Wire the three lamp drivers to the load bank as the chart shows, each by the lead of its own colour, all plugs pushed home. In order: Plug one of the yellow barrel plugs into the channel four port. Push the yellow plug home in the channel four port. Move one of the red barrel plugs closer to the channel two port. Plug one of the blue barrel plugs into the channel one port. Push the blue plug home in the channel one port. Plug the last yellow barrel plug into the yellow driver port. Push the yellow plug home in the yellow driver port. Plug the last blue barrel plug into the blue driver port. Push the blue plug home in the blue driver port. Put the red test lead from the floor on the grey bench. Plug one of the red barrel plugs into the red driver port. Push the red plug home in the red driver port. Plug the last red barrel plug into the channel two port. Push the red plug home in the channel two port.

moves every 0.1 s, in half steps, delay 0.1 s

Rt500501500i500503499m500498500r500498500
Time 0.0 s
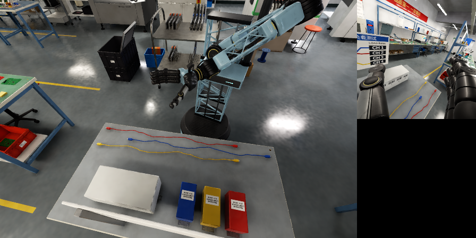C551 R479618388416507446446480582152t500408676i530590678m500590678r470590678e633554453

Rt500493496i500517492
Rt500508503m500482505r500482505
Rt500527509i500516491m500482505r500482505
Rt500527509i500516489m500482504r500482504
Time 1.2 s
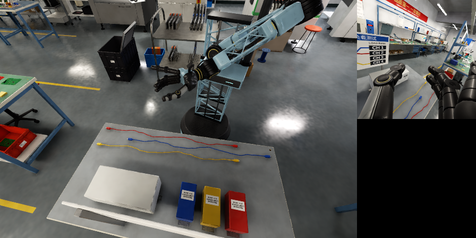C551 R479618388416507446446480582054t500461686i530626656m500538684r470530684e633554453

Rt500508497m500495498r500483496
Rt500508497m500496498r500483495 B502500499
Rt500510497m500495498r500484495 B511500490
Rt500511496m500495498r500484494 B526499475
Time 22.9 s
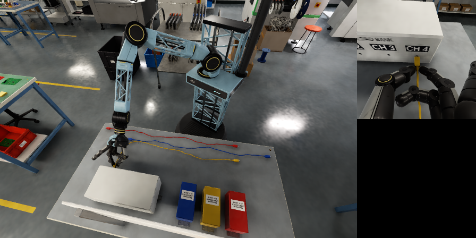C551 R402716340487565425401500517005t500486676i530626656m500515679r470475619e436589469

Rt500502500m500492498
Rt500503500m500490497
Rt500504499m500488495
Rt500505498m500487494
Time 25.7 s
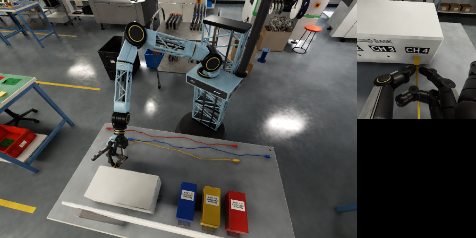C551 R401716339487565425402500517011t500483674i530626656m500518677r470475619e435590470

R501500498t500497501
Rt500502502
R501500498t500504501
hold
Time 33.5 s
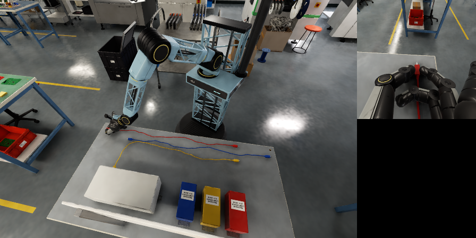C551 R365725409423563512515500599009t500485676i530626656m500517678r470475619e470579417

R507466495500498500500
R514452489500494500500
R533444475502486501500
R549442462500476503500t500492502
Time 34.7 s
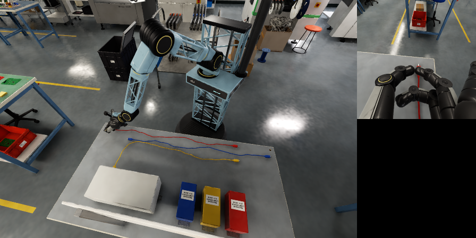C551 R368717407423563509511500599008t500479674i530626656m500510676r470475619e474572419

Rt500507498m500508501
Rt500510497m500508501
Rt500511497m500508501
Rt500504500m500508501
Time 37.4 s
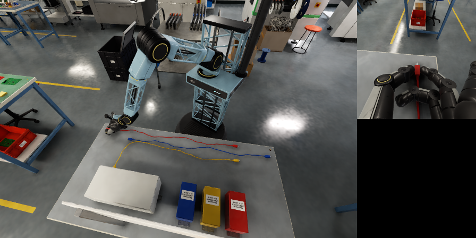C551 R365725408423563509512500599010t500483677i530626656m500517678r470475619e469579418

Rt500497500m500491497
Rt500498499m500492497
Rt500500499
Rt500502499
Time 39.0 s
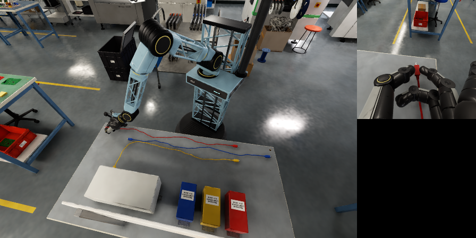C551 R371713403421562502502500600010t500484674i530626656m500517679r470475619e474569421

R574456444501464506500t500501499
R576466441501460506500
R576478441499458504500
R572486443497458503500
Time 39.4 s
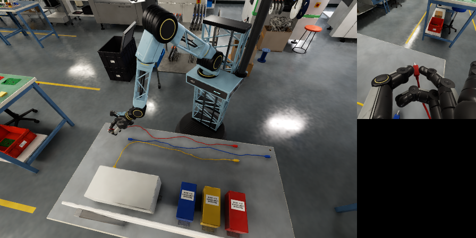C551 R385707392421559483479499598010t500482674i530626656m500515678r470475619e478559428

R567492446497458503500
R564494446497456503500
R563496448497456503500
R562498450497456500500
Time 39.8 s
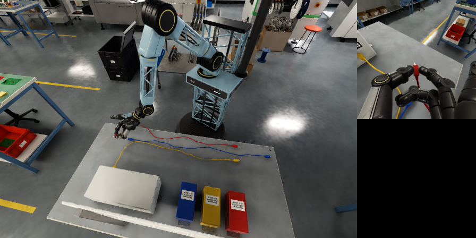C551 R400705380429557458449499586010t500482674i530626656m500515678r470475619e476556434

R563500448498456499500
R561502447500456497500e483498527
R560504445500456497500
R561506444501456496500
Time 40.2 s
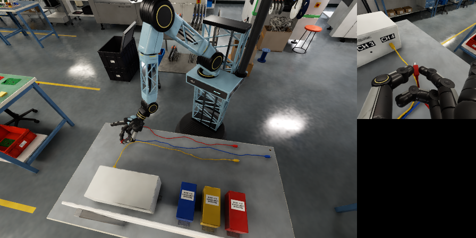C551 R411705370443558442429499570010t500482674i530626656m500515678r470475619e473555438

R562506442503456497500
R565508436504456495500
R567510431504458495500
R569514425504458495500e482516500
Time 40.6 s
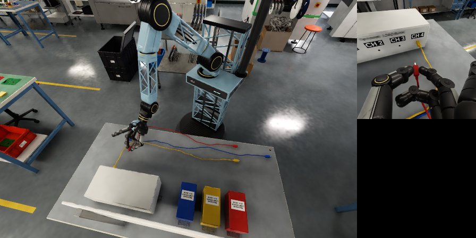C551 R425707358462560430412499547010t500482674i530626656m500515678r470475619e470556441

R572518417505460497500
R567522415505466497500
R552524421504476498500
R533524437501486498500
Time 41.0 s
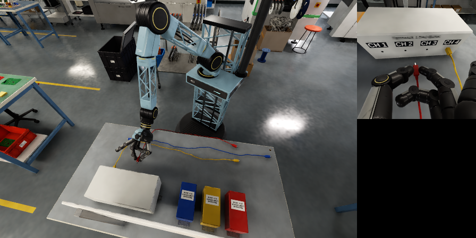C551 R438711342480564426403499526010t500482674i530626656m500515678r470475619e468561437

R521520452
R511516470
R501508483
R501506493
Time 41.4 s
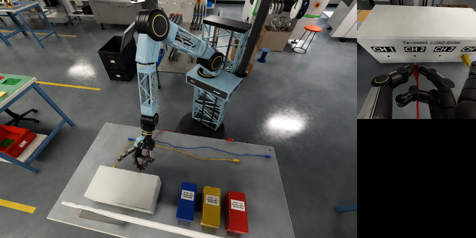C551 R441714334482564425403500523010t500482674i530626656m500515678r470475619e468564433

R500504497
hold
hold
hold
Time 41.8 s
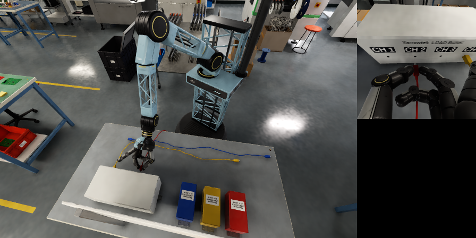C551 R441714334482564425403500523010t500482674i530626656m500515678r470475619e468565432

hold
hold
hold
hold
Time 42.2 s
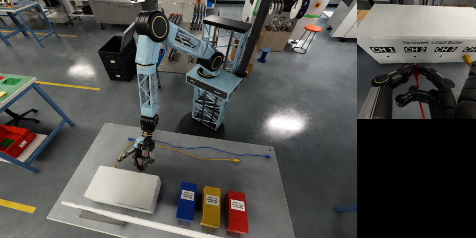C551 R441714334482564425403500523010t500482674i530626656m500515678r470475619e468565432

hold
hold
hold
hold
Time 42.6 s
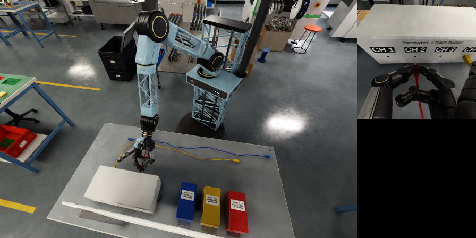C551 R441714334482564425403500523010t500482674i530626656m500515678r470475619e468565432

hold
hold
hold
hold
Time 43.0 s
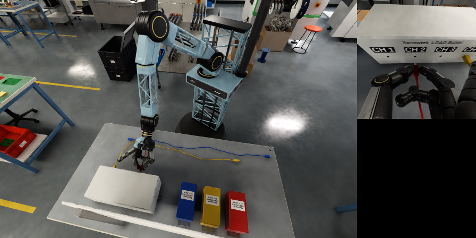C551 R441714334482564425403500523010t500482674i530626656m500515678r470475619e468565432

hold
R499500492500504500500
R498500483500508500500
R499500479500510500500
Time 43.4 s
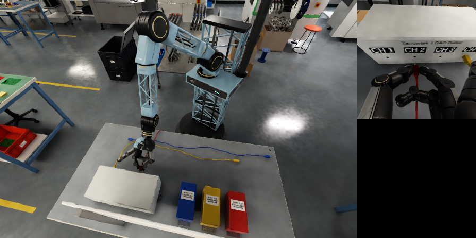C551 R441714333480563425403500526010t500482674i530626656m500515678r470475619e469565430

R498500480500510500500
R497500485
R497500487
R499500489
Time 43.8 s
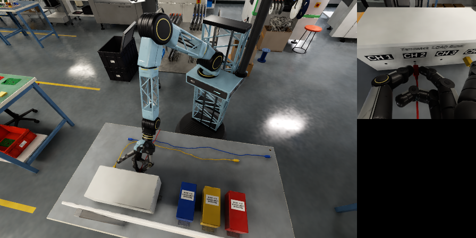C551 R440715329477564426405500530010t500482674i530626656m500515678r470475619e472566427

R499498489
R499500489
R496500489
hold
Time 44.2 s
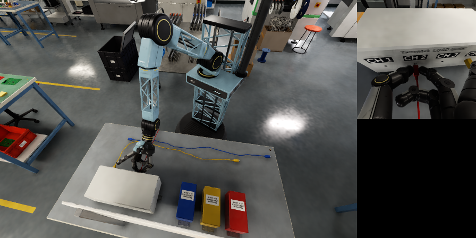C551 R440715328477564426405500530009t500482674i530626656m500515678r470475619e472566426

hold
R500498503
R500500503
R500500503
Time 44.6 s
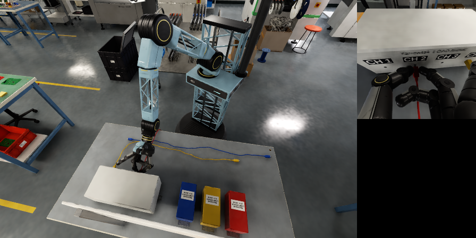C551 R440714327477564426405500530009t500482674i530626656m500515678r470475619e472566426

R500500503
hold
hold
hold
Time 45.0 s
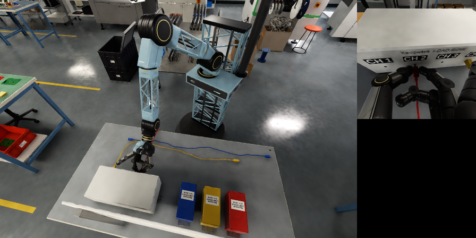C551 R440715328477564426405500530009t500482674i530626656m500515678r470475619e472566426

hold
hold
hold
hold
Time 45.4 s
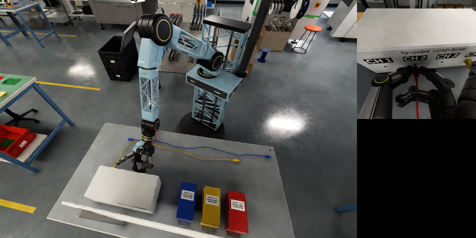C551 R440715328477564426405500530009t500482674i530626656m500515678r470475619e472566426

hold
hold
hold
hold
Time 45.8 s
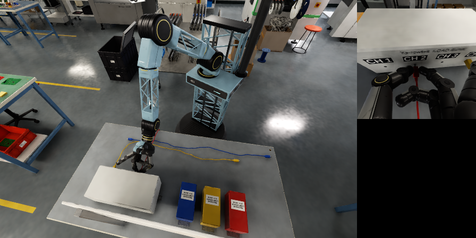C551 R440715328477564426405500530009t500482674i530626656m500515678r470475619e472566426

hold
hold
hold
hold
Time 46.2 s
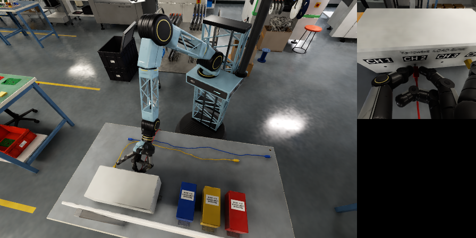C551 R440715328477564426405500530009t500482674i530626656m500515678r470475619e472566426

hold
hold
hold
hold
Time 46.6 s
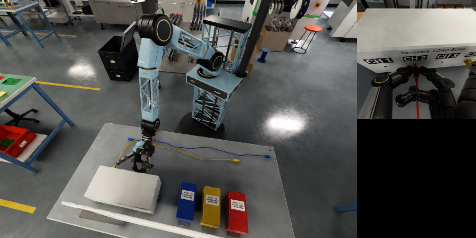C551 R440715328477564426405500530009t500482674i530626656m500515678r470475619e472566426

hold
hold
hold
hold
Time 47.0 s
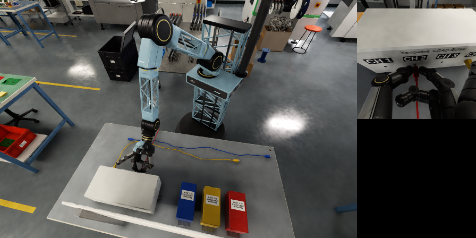C551 R440715328477564426405500530009t500482674i530626656m500515678r470475619e472566426

hold
hold
hold
hold
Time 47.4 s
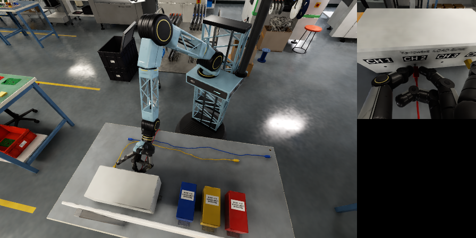C551 R440715328477564426405500530009t500482674i530626656m500515678r470475619e472566426

hold
hold
hold
hold
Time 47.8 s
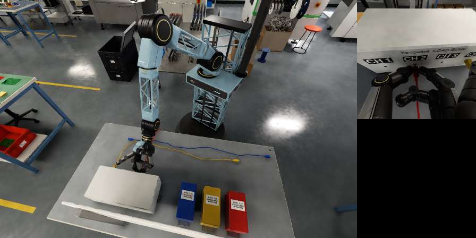C551 R440715328477564426405500530009t500482674i530626656m500515678r470475619e472566426

hold
hold
hold
hold
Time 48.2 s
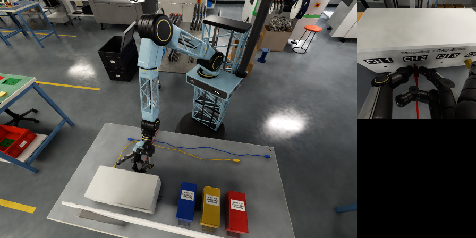C551 R440715328477564426405500530009t500482674i530626656m500515678r470475619e472566426

hold
hold
hold
hold
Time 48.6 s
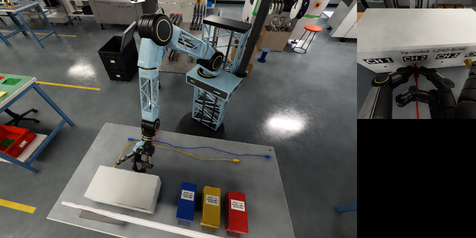C551 R440715328477564426405500530009t500482674i530626656m500515678r470475619e472566426

hold
hold
hold
hold
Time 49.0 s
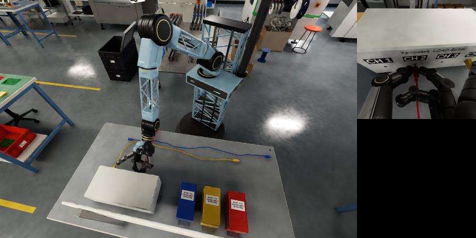C551 R440715328477564426405500530009t500482674i530626656m500515678r470475619e472566426

hold
hold
hold
hold
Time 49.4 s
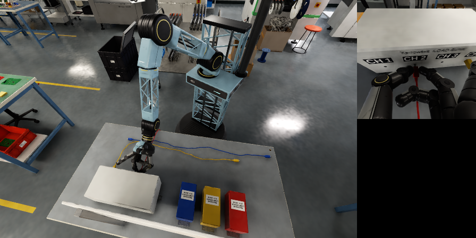C551 R440715328477564426405500530009t500482674i530626656m500515678r470475619e472566426

hold
hold
hold
hold
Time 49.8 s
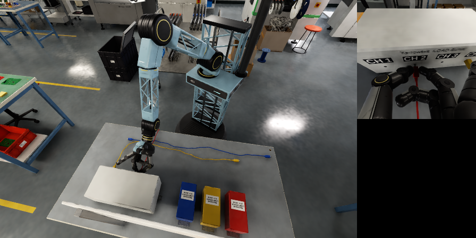C551 R440715328477564426405500530009t500482674i530626656m500515678r470475619e472566426

hold
hold
hold
hold
